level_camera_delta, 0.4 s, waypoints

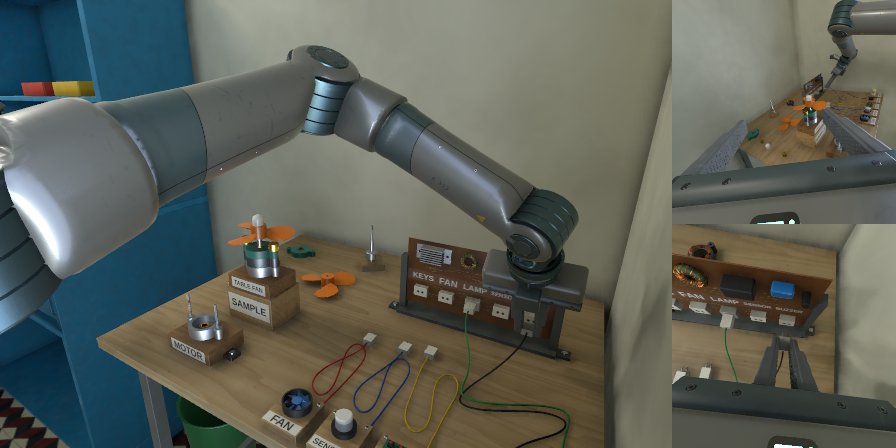R 318 384 578, 28 85 45, 85 0 -53, 17. L -464 153 808, 97 20 12, 12 3 -99, 128. Base. Camera 463, 0 33 94, 100 1 0

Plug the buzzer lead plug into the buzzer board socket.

R507506510500500499483 L499500500 B500500500
